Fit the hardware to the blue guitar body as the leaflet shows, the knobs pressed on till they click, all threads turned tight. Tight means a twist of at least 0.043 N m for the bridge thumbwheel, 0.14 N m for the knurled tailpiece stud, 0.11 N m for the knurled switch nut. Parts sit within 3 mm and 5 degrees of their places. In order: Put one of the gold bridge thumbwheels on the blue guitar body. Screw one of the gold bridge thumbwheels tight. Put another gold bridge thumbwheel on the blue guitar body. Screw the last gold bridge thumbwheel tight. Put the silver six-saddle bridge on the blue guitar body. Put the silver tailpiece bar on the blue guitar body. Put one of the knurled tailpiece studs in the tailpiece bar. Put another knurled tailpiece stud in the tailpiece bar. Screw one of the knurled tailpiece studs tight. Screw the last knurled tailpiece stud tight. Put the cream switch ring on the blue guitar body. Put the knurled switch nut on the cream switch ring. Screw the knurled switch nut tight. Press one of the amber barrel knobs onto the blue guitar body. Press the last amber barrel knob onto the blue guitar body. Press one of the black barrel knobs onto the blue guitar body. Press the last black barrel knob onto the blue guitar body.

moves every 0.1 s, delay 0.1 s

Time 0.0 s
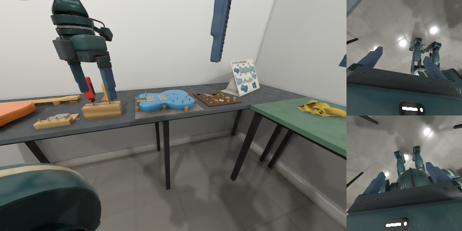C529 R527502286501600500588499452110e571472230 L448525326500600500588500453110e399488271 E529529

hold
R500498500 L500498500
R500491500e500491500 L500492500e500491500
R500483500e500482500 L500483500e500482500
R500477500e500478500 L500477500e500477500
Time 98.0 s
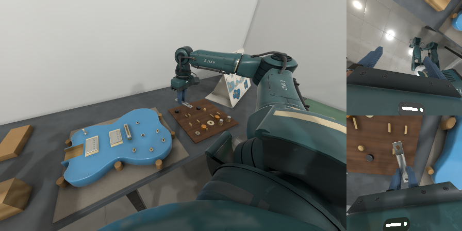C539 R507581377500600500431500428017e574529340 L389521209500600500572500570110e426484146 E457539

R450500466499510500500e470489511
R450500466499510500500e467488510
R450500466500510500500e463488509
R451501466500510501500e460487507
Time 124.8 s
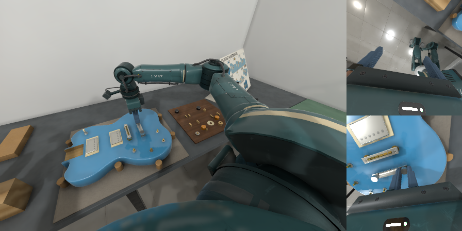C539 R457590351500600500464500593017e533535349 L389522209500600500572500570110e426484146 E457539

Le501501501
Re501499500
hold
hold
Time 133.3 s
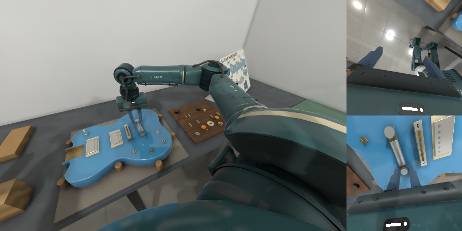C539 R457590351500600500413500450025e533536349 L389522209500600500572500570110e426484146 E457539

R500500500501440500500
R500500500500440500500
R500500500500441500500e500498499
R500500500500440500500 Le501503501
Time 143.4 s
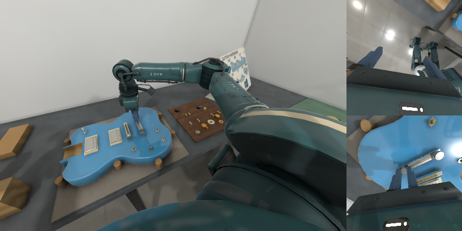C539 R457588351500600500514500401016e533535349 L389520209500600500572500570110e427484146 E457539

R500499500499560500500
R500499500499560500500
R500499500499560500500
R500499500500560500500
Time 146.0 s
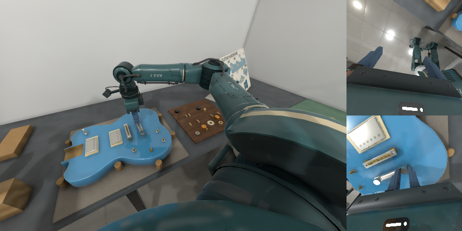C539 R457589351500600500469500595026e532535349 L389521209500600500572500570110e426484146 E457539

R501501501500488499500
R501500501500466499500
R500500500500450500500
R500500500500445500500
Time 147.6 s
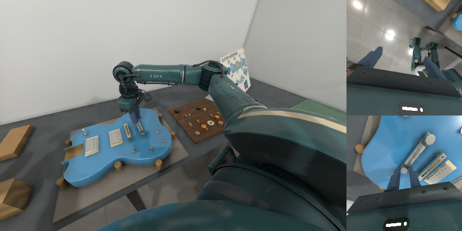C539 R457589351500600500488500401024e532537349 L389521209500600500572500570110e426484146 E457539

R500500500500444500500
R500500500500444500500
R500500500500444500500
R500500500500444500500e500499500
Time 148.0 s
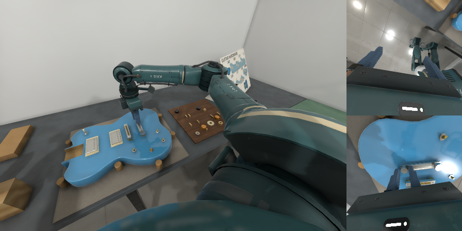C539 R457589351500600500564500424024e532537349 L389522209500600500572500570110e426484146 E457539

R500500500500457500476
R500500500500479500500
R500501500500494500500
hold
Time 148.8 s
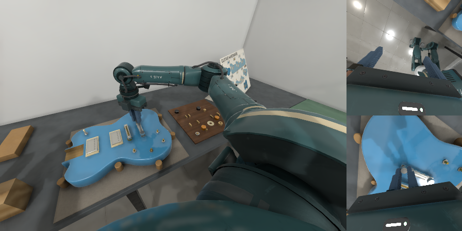C539 R457590351500600500588500452017e532538349 L389522209500600500572500570110e426484146 E457539

R500500500500558500500
R500500500500559500500
R500500500500559500500
R500500500500559500500
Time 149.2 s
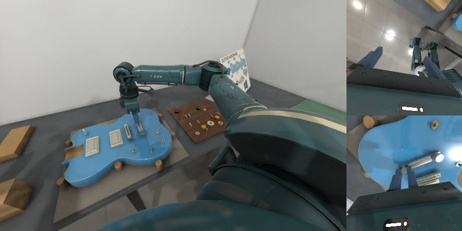C539 R457589351500600500521500402017e532537349 L389522209500600500572500570110e426484146 E457539

R500500500500558500500
R500500499499558500500e499498500
R500500499499559500500
R500500499499559500500
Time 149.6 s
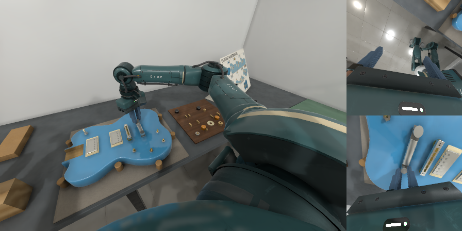C539 R457590351500600500439500421017e532537349 L389522209500600500572500570110e426484146 E457539

R500500499500558500500
R500500499500559500500e499498500
R500500499499559500500
R499500500499559500500
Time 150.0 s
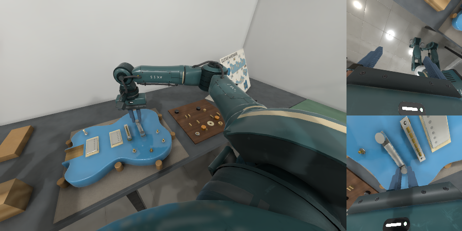C539 R457590351500600500400500495017e532537349 L389522209500600500572500570110e426484145 E457539

R500500501500546500500
R500500501500523500500
R500500500500507500500
hold
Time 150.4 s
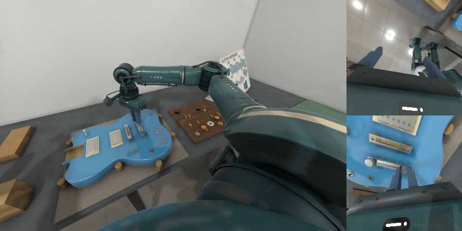C539 R457590351500600500416500554017e532537349 L389523209500600500572500570110e426484145 E457539

hold
R500500500500517500500
R500500500500532500500
R500500500500525500500
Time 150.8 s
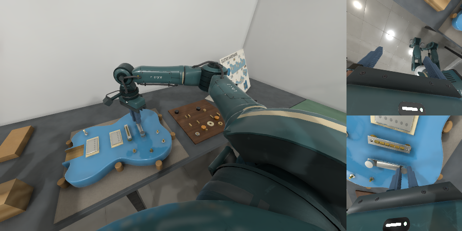C539 R457590351500600500422500563017e532537349 L389523209500600500572500570110e426484145 E457539

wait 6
R500501500
hold
hold
R500501500500500500510
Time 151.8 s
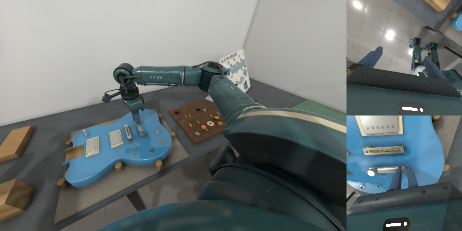C539 R457590351500600500437500578016e532537349 L389523209500600500572500570110e426484145 E457539

R500501500500500500509
hold
hold
R500498500500496500504
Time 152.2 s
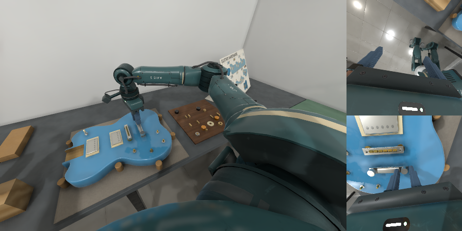C539 R457591351500600500438500578025e532538349 L389523209500600500572500570110e426484145 E457539

R500496500500487500500
R500493500500473500500
R500491499500457500500
R501490497500446501500
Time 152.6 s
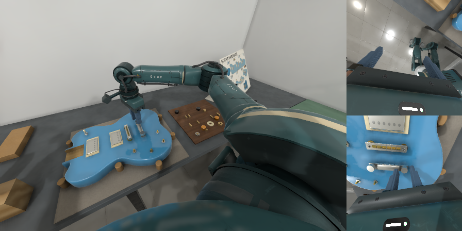C539 R457589351500600500423500564029e532537349 L389523209500600500572500570110e426484145 E457539

R503493494500442501500
R505496492501441500500
R505499491501440500500e505496500
R505500491500440500500
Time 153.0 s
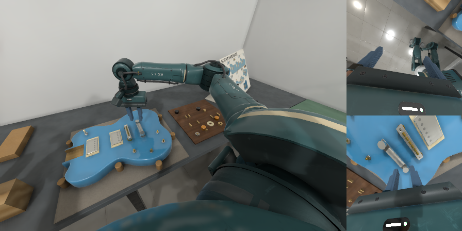C539 R458586349500600500401500487029e533537349 L389523209500600500572500570110e426484145 E457539

R505500491500441500500
R505500492500441500500
R504500492501441500500
R504500492501441500500
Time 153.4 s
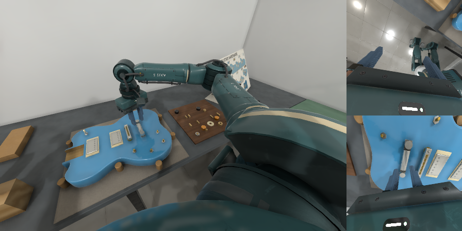C539 R460586345500600500447500415029e535536349 L389523209500600500572500570110e426484145 E457539

R504500492500440500500
R505500492500440500500
R505500491500441500500e505499500
R504500491500441500500e504498500
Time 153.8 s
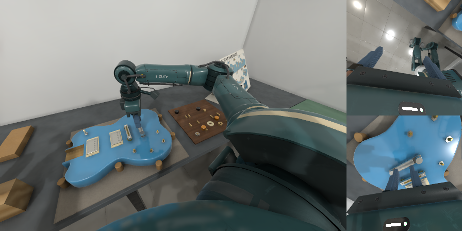C539 R462586341500600500532500405029e537537349 L389523209500600500572500570110e426484145 E457539

R504500492500441500500e503499500
R504500492500441500500e503501500
R504500492500441500500e503501500
R505500491500441500500e503501500
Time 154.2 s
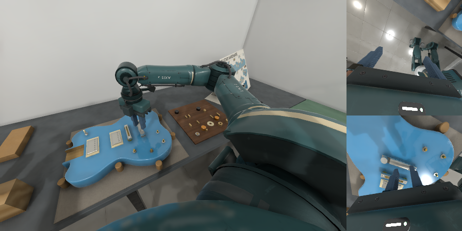C539 R464586338500600500593500464029e539537349 L389523209500600500572500570110e426484145 E457539

R505500491501441500500e504500500
R505501491501440500500
R505502492500440500500
R504505493500441500500
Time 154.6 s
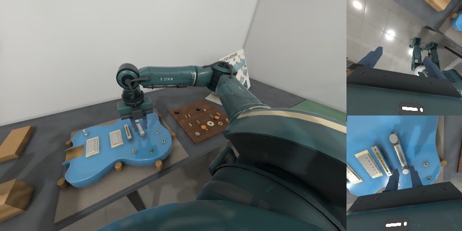C539 R466586334500600500587500549029e540537349 L389523209500600500572500570110e426484145 E457539

R502509496500443500500
R500510498500451500500
R500508500500465500500
R500505500501479500471
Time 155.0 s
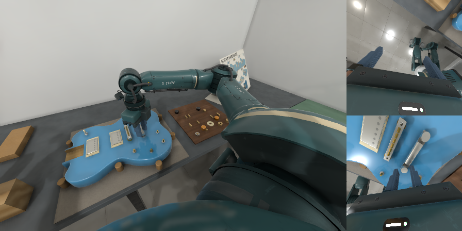C539 R467589332500600500524500597029e541540349 L389523209500600500572500570110e426484145 E457539

hold
R500500500500498500500
R500500500
hold
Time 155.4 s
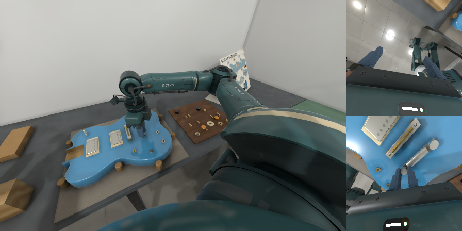C539 R467590332500600500506500600017e541541349 L389523209500600500572500570110e426484145 E457539

hold
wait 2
R500500499500524500500e499497500
R500500499499548500500
R500500499499558500500
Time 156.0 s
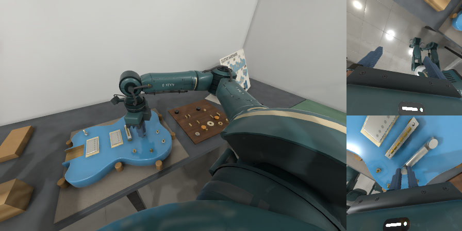C539 R467590332500600500519500598017e541540349 L389523209500600500572500570110e426484145 E457539

R500500499499559500500
R500500499499559500500e500496501
R500500499499559500500
R500500499499559500500
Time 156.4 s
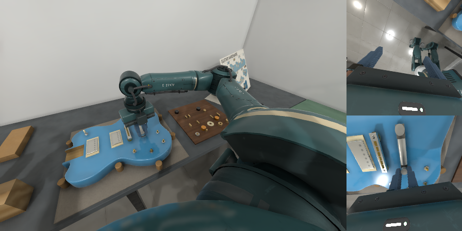C539 R467590332500600500587500550017e541540349 L389523209500600500572500570110e426484145 E457539

R500500499499559500500
R500500499500558500500
R500500499500559500500
R500500499499559500500
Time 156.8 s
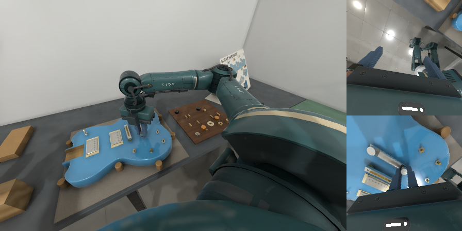C539 R467590332500600500594500466017e540540349 L389523209500600500572500570110e426484145 E457539

R500500499499559500500e501497501
R500500499500559500500
R500500499500559500500
R500500499499559500500
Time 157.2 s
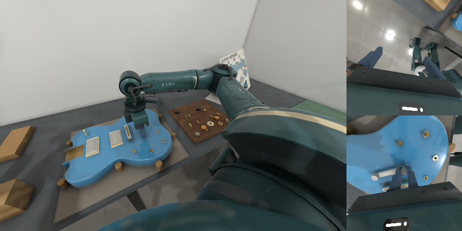C539 R467591332500600500535500406017e541539349 L389523209500600500572500570110e426484145 E457539

R500500499499559500500
R500500499500559500500
R500500499500559500500
R500500499499558500500e500497501
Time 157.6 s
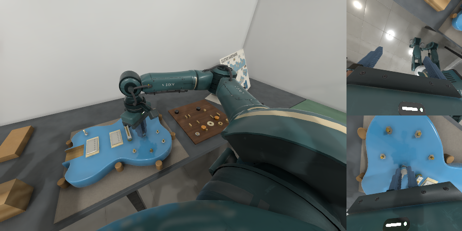C539 R467591332500600500450500413017e541540349 L389523209500600500572500570110e426484145 E457539

R500500499499558500500
R500500499500559500500
R500500499500559500500
R500500499499559500500
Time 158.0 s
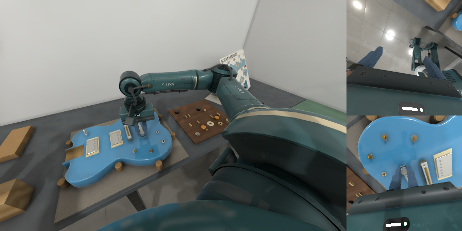C539 R467591332500600500402500481017e541539349 L389523209500600500572500570110e426484145 E457539

R500500499499559500500
R500499499500559500500e500498501
R500499499500555500500
R500499499499535500500
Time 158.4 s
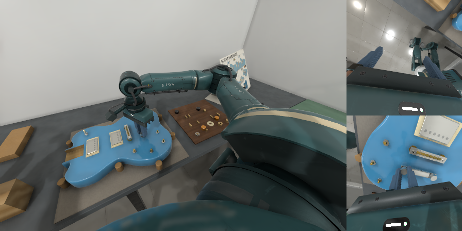C539 R467591332500600500422500563017e541539349 L389523209500600500572500570110e426484145 E457539

R500499499499513500500
hold
hold
R500499499500499500510
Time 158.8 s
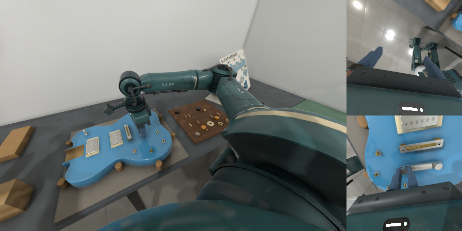C539 R467591332500600500446500584017e541539349 L389523209500600500572500570110e426484145 E457539

R500499499500499500508
hold
R500500501
R500500501500496500500
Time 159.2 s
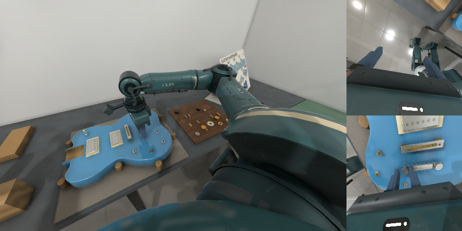C539 R467590332500600500445500584025e540539349 L389523209500600500572500570110e426484145 E457539

R500500501500476500500
R500500500500454500500
R500500500500443500500e501499501
R500500500500440500500
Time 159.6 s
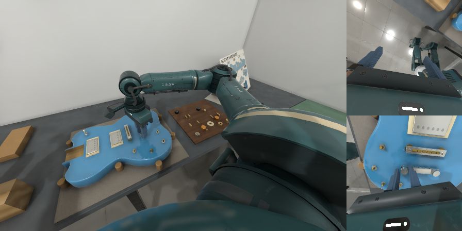C539 R467590332500600500420500560025e540540349 L389523209500600500572500570110e426484145 E457539

R500500500500440501500
R500500500500441501500
R500500500501441500500e500498501
R500500500501440500500
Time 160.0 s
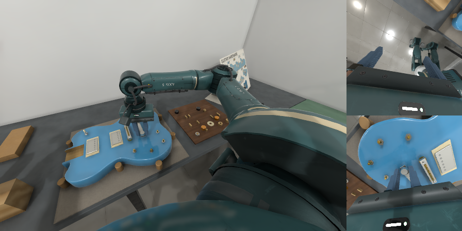C539 R467590332500600500403500477025e541540349 L389523209500600500572500570110e426484145 E457539

R500500500500440500500
R500500500500440500500
R500500500500440500500
R500500500500441500500e500497501
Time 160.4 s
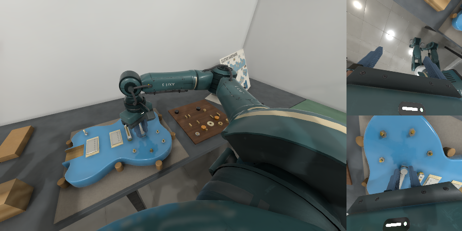C539 R467590332500600500456500410025e541540349 L389523209500600500572500570110e426484145 E457539

R500500500500441500500
R500500500501440501500
R500500500500440501500
R500500500500441500500
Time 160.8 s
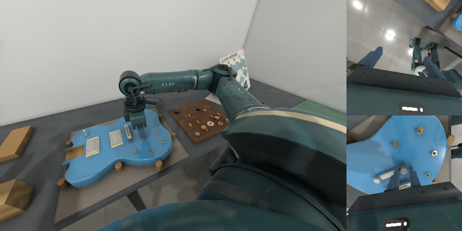C539 R467591332500600500542500409025e541539349 L389523209500600500572500570110e426484145 E457539

R500500500500441500500
R500500500501440500500e500497501
R500500500501440500500
R500500500500440500500
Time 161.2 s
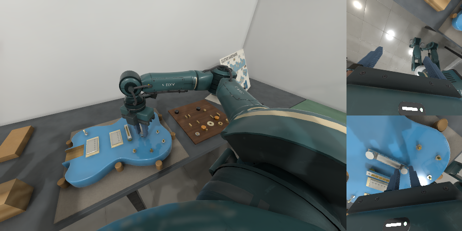C539 R467590332500600500597500474025e541540349 L389523209500600500572500570110e426484145 E457539

R500500500500441500500
R500500500500441500500
R500500500501440500500
R500500500501440500500e499499500
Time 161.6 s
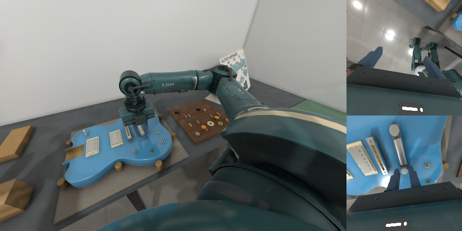C539 R467590332500600500582500558025e541540349 L389523209500600500572500570110e426484145 E457539

R500500500500440500500
R500500500500444500475
R500501500500465500500
R500500500500487500500
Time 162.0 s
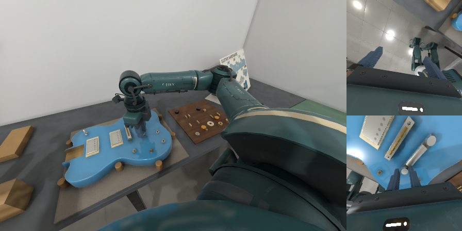C539 R467590332500600500509500600024e541540349 L389523209500600500572500570110e426484145 E457539

hold
R500500500500504500500
R500500500500524500500
R500500500500546500500e499498500
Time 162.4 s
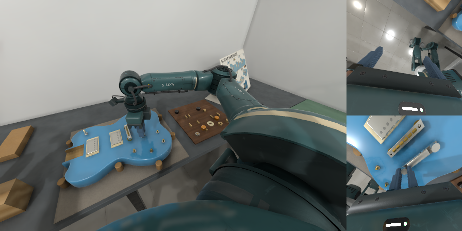C539 R467590332500600500500500600016e541540349 L389523209500600500572500570110e426484145 E457539

R500500499500558500500
R500500499499560500500
R500500499499560500500e499499500
R500500499499559500500
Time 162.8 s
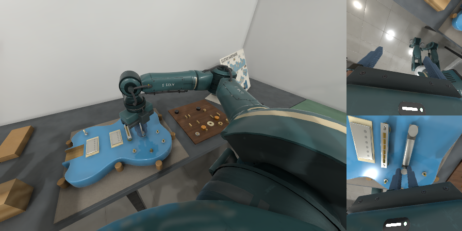C539 R467590332500600500569500572016e541540349 L389523209500600500572500570110e426484145 E457539

R500500499499559500500
R500500499499560500500
R500500499500560500500e501497501
R500500499500560500500
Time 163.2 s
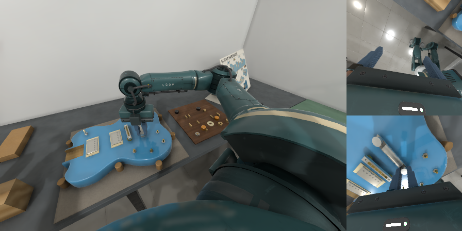C539 R467590332500600500600500493016e540540349 L389523209500600500572500570110e426484145 E457539

R500500499499559500500
R500500499499559501500
R500500499500559501500
R500500499500560500500
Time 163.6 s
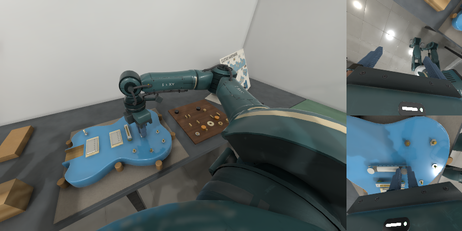C539 R467590332500600500558500419016e541540349 L389522209500600500572500570110e426484145 E457539

R500500499500560500500e499497501
R500500499499560500500
R500500499499560500500
R500500499500560500500
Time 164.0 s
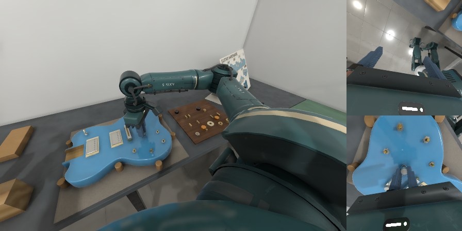C539 R467591332500600500474500403016e541539349 L389523209500600500572500570110e426484145 E457539

R500500500499560500500
R500499500499559500500
R500499500499560500500e500497501
R500499500500560500500
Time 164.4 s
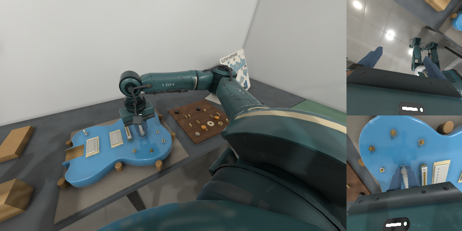C539 R467591332500600500409500458016e541540349 L389523209500600500572500570110e426484145 E457539

R500499500500560500500
R500499500500559500500
R500499500500559500500
R500499500500556500500e500498501
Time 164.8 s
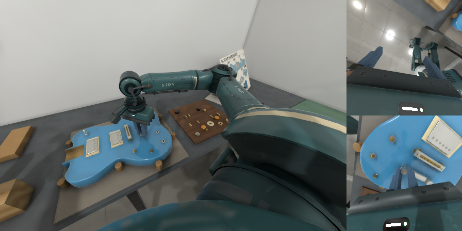C539 R467591332500600500410500543016e541539349 L389523209500600500572500570110e426484145 E457539

R500499500500536500500
hold
R500499499500502500500
hold
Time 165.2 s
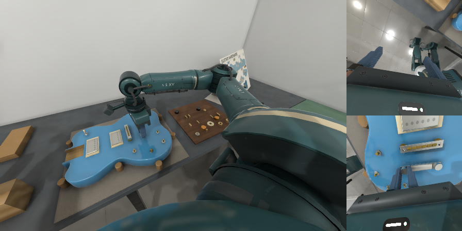C539 R467591332500600500445500583016e541539349 L389523209500600500572500570110e426484145 E457539

hold
R500499500500500500510
R500499500500500500508
hold
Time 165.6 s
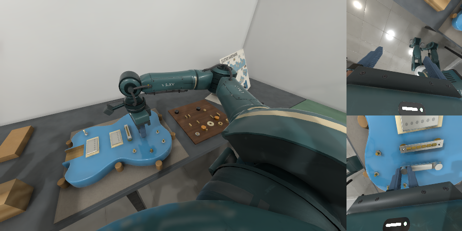C539 R467591332500600500445500584022e540539349 L389523209500600500572500570110e426484145 E457539

hold
R500500500500496500500
R500500500500475500500
R500500500500453500500
